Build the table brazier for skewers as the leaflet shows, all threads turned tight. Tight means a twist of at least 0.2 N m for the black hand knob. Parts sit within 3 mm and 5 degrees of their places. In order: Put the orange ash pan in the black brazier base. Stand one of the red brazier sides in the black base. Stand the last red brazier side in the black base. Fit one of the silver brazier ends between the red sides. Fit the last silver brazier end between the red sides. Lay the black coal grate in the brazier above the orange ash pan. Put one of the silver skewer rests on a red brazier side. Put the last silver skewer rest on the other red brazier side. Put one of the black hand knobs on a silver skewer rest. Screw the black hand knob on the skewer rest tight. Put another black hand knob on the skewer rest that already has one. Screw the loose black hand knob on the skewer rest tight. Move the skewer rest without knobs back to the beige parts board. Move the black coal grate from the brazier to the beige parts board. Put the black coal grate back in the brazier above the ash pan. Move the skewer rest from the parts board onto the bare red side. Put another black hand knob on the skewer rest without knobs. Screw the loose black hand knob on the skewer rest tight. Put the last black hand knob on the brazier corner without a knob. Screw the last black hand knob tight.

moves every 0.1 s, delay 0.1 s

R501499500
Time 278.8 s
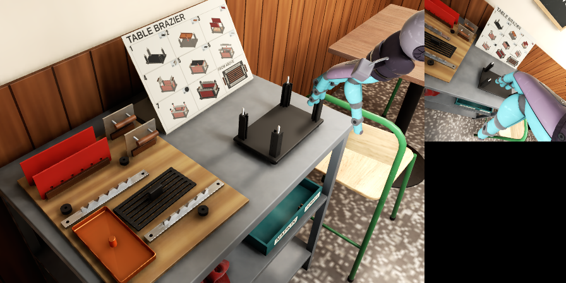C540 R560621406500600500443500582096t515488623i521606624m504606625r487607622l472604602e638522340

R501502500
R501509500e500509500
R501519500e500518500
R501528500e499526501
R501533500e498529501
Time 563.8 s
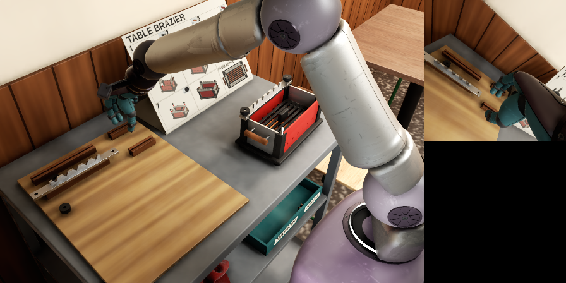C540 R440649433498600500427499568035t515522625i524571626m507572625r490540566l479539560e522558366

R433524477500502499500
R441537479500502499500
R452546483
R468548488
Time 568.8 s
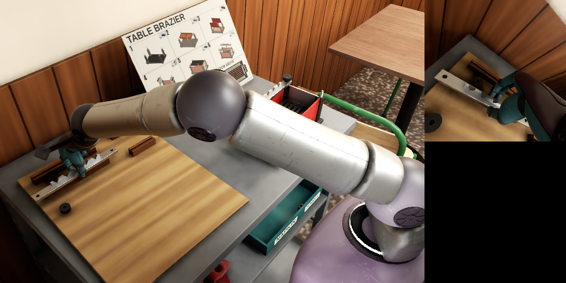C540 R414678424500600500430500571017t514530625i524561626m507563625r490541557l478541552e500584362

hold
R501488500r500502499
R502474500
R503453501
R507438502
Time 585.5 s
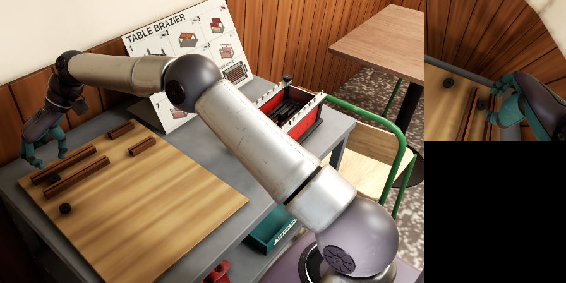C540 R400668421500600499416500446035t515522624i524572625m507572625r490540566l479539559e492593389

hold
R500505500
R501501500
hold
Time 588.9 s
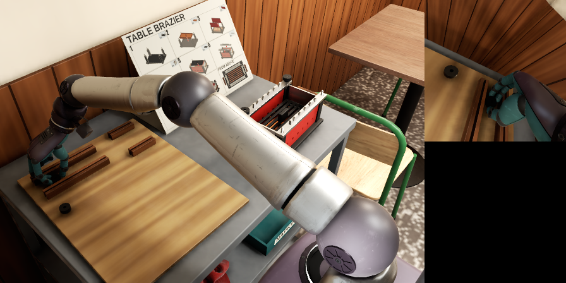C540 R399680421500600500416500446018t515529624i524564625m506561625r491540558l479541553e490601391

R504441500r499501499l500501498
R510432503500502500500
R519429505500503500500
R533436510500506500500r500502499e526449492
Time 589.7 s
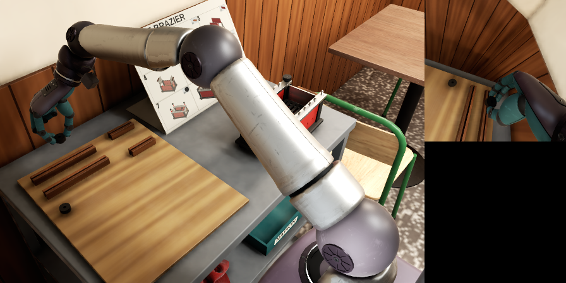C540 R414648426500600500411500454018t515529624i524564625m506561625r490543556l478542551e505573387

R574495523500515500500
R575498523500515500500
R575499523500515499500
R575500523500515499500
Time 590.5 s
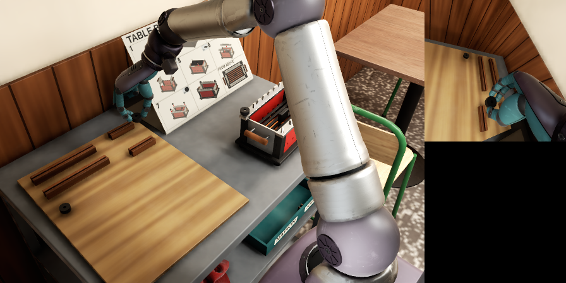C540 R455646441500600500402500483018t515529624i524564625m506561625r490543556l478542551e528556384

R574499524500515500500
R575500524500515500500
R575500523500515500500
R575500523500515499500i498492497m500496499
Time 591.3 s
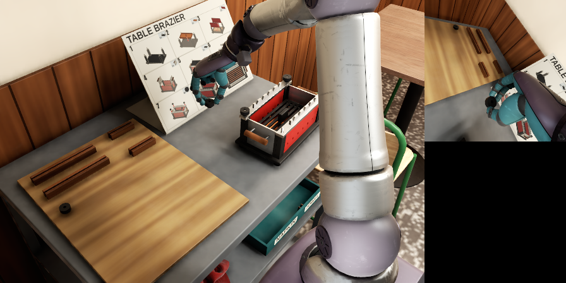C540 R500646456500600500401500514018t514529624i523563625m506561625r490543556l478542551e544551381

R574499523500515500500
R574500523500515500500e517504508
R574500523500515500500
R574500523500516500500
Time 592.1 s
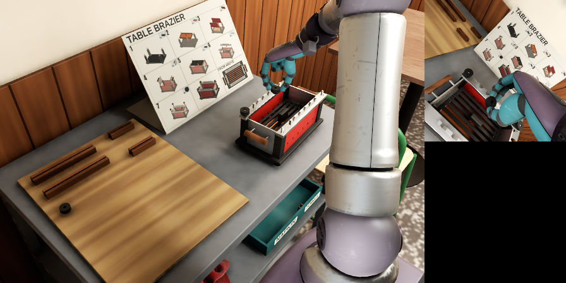C540 R547646473500600500412500547018t514529624i523563625m506561625r490543556l478542551e558555388

R571499521500515499500
R563499518500513499500
R552500515500510499500
R539501511501507500500
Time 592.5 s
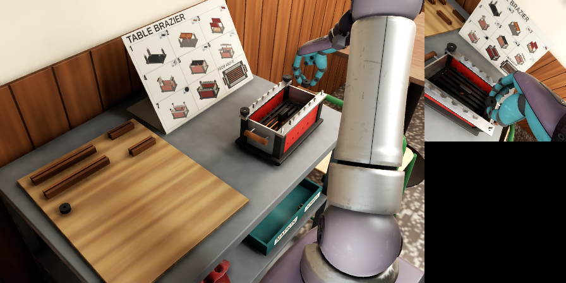C540 R568646480500600499420500560018t514529624i523563625m506561625r490543556l478542551e565559392

R529504508
R517509504
R509513502
R503511500
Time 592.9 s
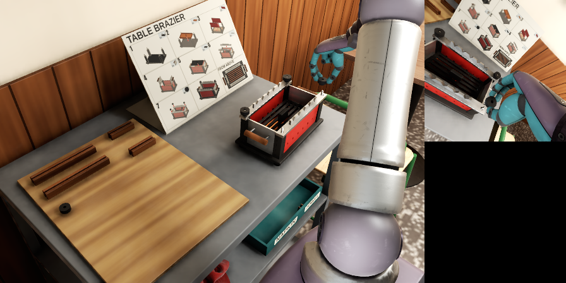C540 R577648483500600500422500563018t514529624i523563625m506561625r490543556l478542551e568562394

hold
hold
hold
hold
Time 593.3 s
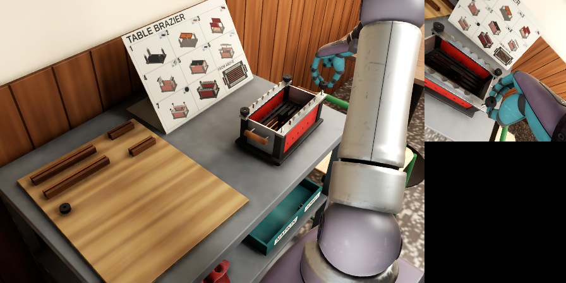C540 R578651483500600500423500563018t514529624i523563625m506561625r490543556l478542551e569563395

hold
hold
R499499498
R498499497
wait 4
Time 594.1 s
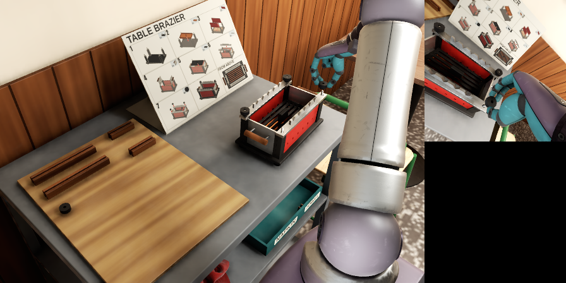C540 R577651483500600500423500563018t514529624i523563625m506561625r490543556l478542551e568563395

R501500498500500499500
R502501497
R502502497501500498500
R501502498501500499500
R500503498
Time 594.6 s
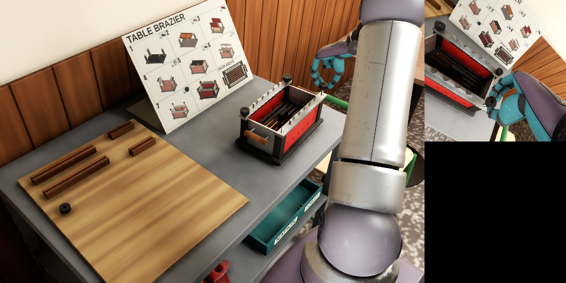C540 R578651483501600501423501563018t514529624i523563625m506561625r490543556l478542551e568562395

R500503499
R500505499
R500506499
Re497502503
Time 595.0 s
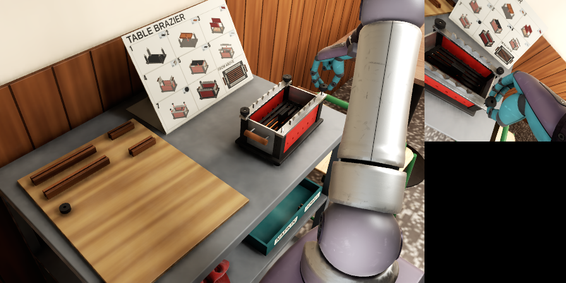C540 R578653483501600501423500563018t514529624i523563625m506561625r490543556l478542551e569563395

hold
hold
Rt500512497i499492498
hold
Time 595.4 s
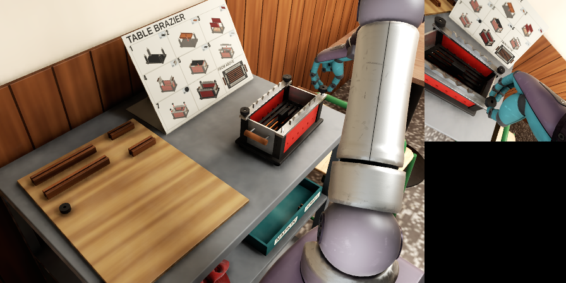C540 R578654483501600501423500563018t514529624i523563625m506561625r490543556l478542551e568563396

hold
R500501498500500501500t501506499i500496499m500498499
R500503497t501500500i500501500m500499500
R500504497499500501500t501498500i500503500m500502500
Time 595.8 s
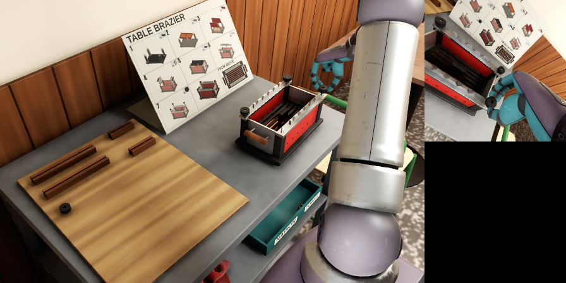C540 R578654483501600501423500563019t514528624i524564625m506561625r490543556l478542551e568563396

R501503498t501496500i499505500m500504500
R505502505
R508501512t500499500i500501500
R505500518m500504500r500499502l500499501
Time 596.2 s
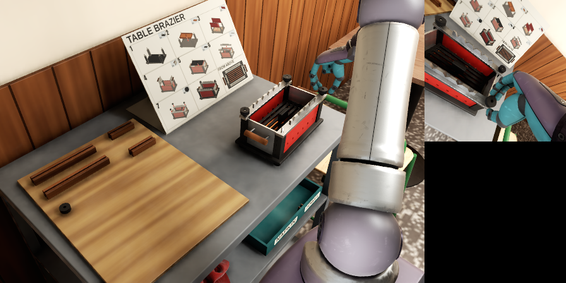C540 R579655484500600500422500563026t514525624i523568625m506565625r490543556l478542551e569565397

R498500517t501500500i501500500r500498504l500499504
R490499504r500499503l501498506
R484499488i500501500r500499506l500500504
R480498477l500500502
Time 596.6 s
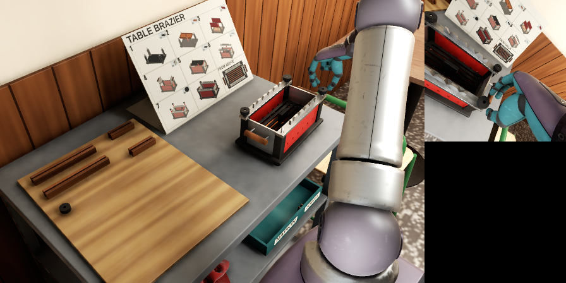C540 R577655487500600500423501563028t514525624i524568625m506568625r490541560l478540556e568567399

R479499472r500500504l500500502
R488499468r500500502
R502499468t506506500r500500502
R517499485l501500501
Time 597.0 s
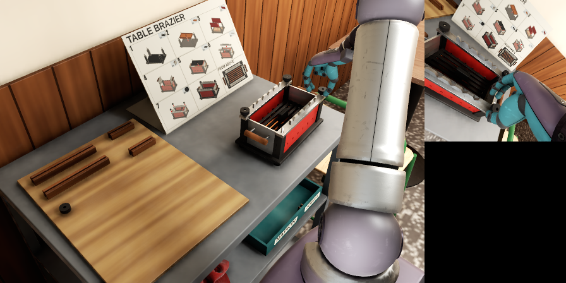C540 R573655478500600500422500563029t515524624i524569625m506568625r490541564l478540558e567560393

R525499507t500501500r500499501
R529500524l500500501
R530500532t499499500l500499501
R515501530500501500500
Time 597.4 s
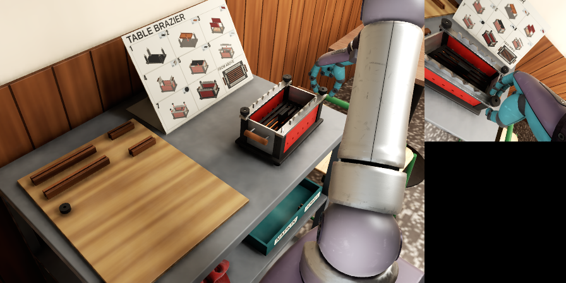C540 R580655482500600500422500563031t515525624i525573626m506570626r490540565l478540559e570565396

R494500523
R479500506
R474499490e484487492
R475499478r500500501
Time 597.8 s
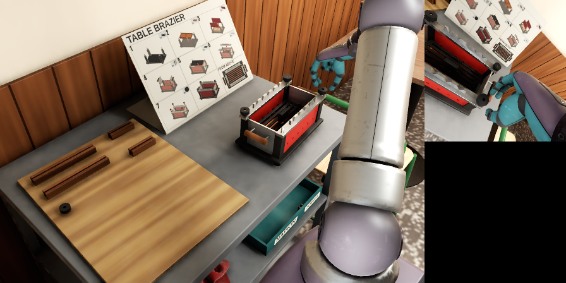C540 R577656487500600500423500563029t515525624i524569625m506569625r490540566l478539559e569567399

R478499473
R488499468
R502499468t506506500
R517499485t503504500
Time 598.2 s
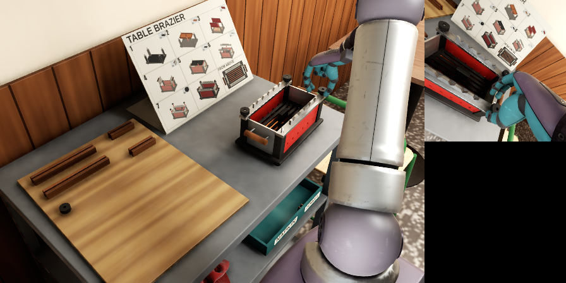C540 R573655478500600500423500563030t515524624i524569625m506569625r490540566l478539559e566560393

R525499507t501501500
R529500524t499500500
R530500532m500497499
R514500530
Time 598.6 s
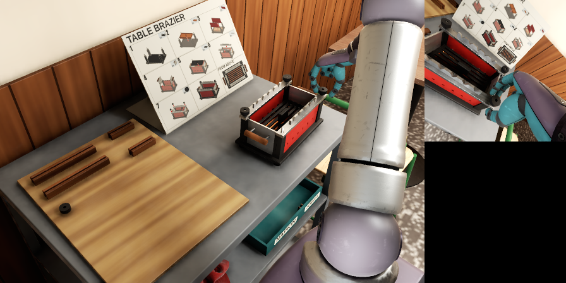C540 R580655482500600500422500563031t515525624i525573626m506570626r490540566l478539559e570565397

R494500523
R478500506
R474499490
R475499478
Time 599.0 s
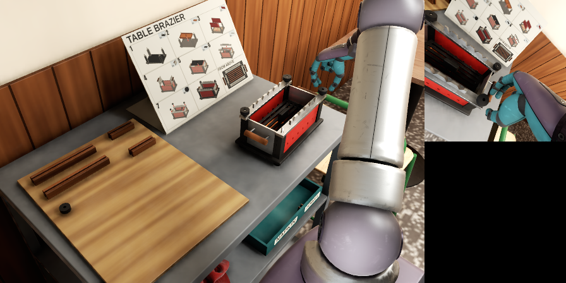C540 R577656487500600500423500563029t514525624i524569625m506569625r490540566l478539559e569567399

R478498473
R488499468t505502500e491480481
R501499468t506505499e497484483
R517500485t503504499
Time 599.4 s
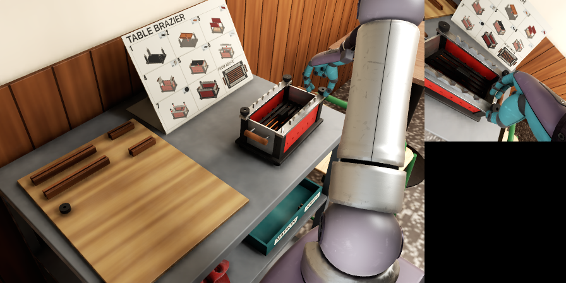C540 R573656478500600500423500563030t515524624i524569625m506569625r490540566l478539559e567560393

R525500507t500501500
R530500524
R530500532
R514500530m499495499
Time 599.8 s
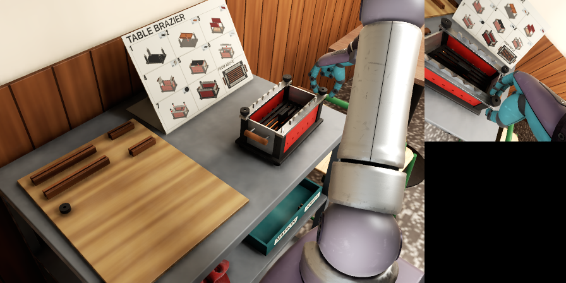C540 R580656482500600500422500563032t515525624i525573626m507570626r490540566l478539559e570565397

R494500523
R478499506
R474499490
R475499478m500501500
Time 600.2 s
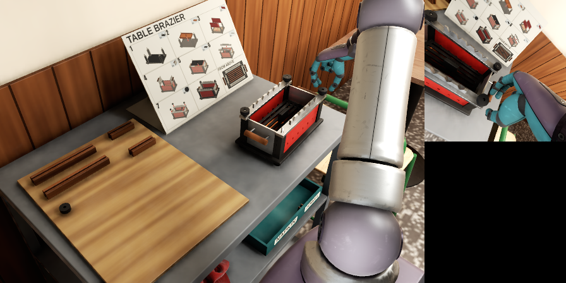C540 R578656487500600500423500563029t515525624i524569625m506568625r490540566l478539559e569567399

R478499473
R488499468t505502500
R502499468t506506499
R517499486
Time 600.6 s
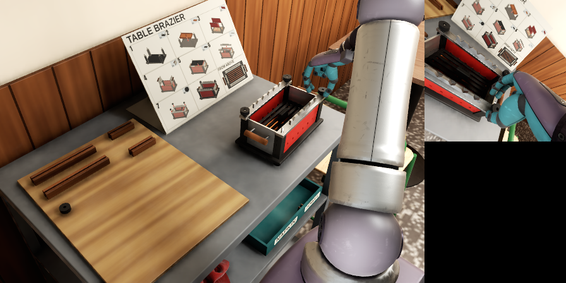C540 R573656479500600500423500563031t514523625i524569625m506569625r490540566l478539559e567562395

R525499507t500501500e509512510
R528500525
R530500532m500497499
R514500529m499494499
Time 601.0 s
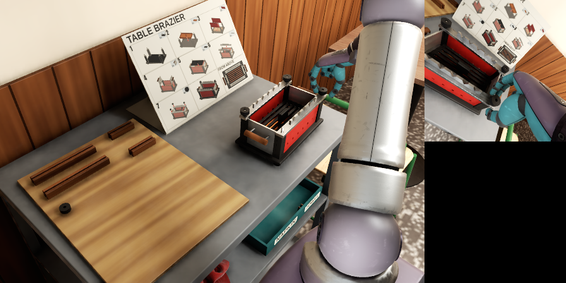C540 R580656482500600500422500563032t515525624i524573626m507571625r490540566l478539559e570565397

R494500522
R478499506m500499500
R474499490m500501500
R475499478
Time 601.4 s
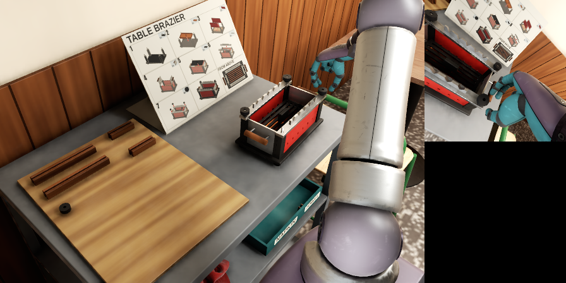C540 R578656487500600500423500563029t515525624i524569625m506568625r490540566l478539559e569567399

R478499473
R488499468
R502499468t506505499
R517499486
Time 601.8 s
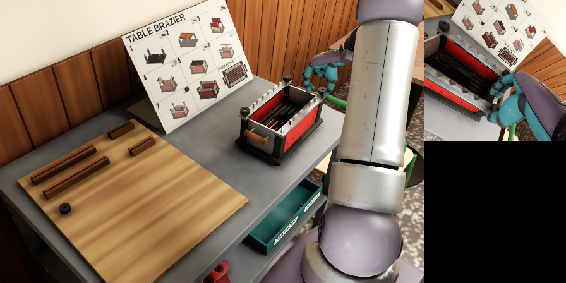C540 R573656478500600500423500563030t515524624i524569625m506569625r490540566l478539559e567561393

R525500507t500501500
R528500525t499500500
R530500532
R514500530m499494499e505523521
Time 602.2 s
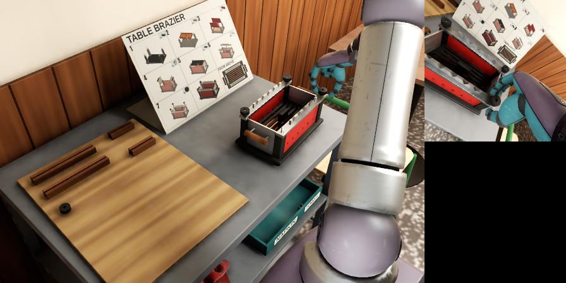C540 R580656482499600500422500563031t515525624i524573626m506571625r490540566l478539559e571565397

R494500523e495514515
R478500506m500499500e487499503
R474499489m500501500
R476499478
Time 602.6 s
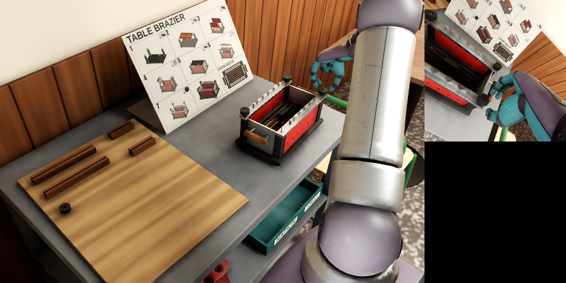C540 R577656487500600500423500563028t515525624i524569625m506568625r490540566l478539559e569567399

R478498473
R488499468t505502500
R501499468t506505500
R516499485
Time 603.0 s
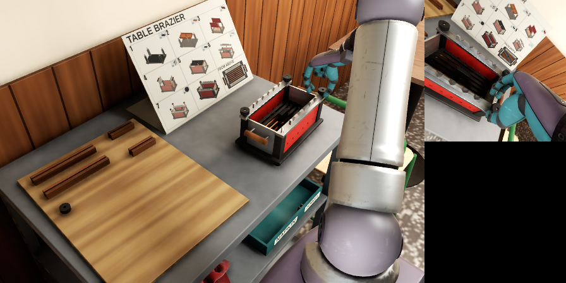C540 R573656478500600500423500563030t515524624i524569625m506569625r490540566l478539559e567561393

R525499507t500501500
R529500525
R532500531
R527500524m500494499
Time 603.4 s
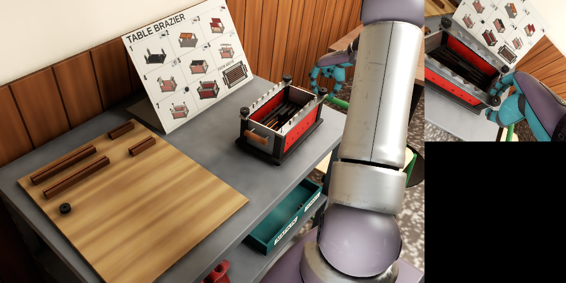C540 R580656482500600500422500563031t515525624i525573626m506571626r490540566l478539559e570565397

R519500513
Ri499495499m500499500
Ri500499500m500501500
hold
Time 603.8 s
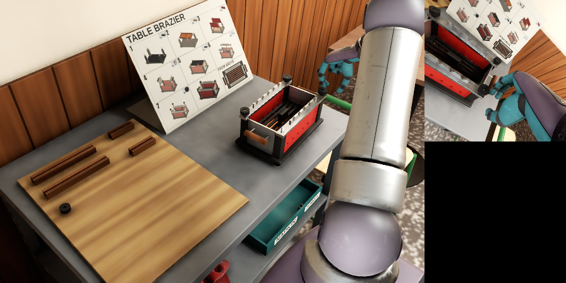C540 R585656486500600500423500563028t515525624i523568625m506568625r490540566l478539559e573568399

hold
hold
R487499506
R474498509
R469498502
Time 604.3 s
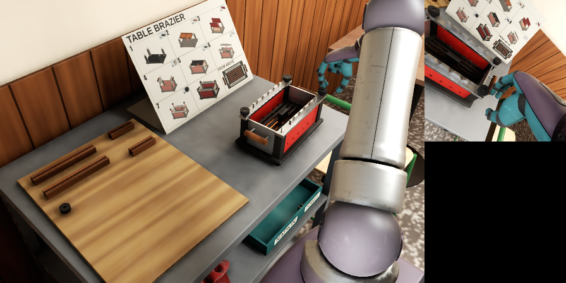C540 R584656487500600500423500564029t515525624i524569625m506569625r490540566l478539559e572568399

R471498488
R475499478e485480485
R478499473e486479483
R488499468e491480482
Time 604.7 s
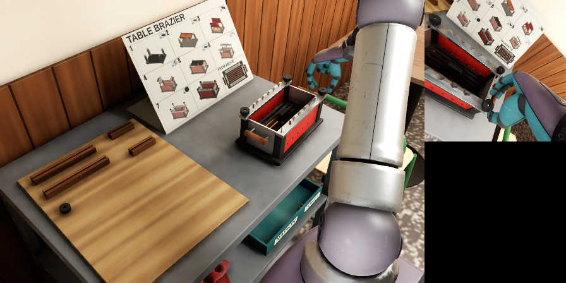C540 R576656484500600500423500564033t510521624i524569625m506569625r490540566l478539559e568565398

R501499468t507506500e499484483
R516499485t504505500e506497494
R525500507t501501500e511511508
R529500524t499500500e515523519
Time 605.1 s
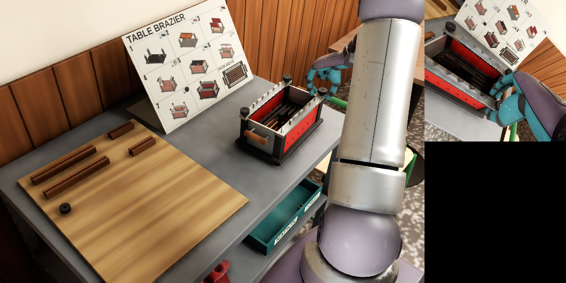C540 R576656477500600500423500563029t516525624i524569625m506569625r490540566l478539559e567560393

R530500532e515528523
R514500530m499495499
R493499523
R478499506m500499500
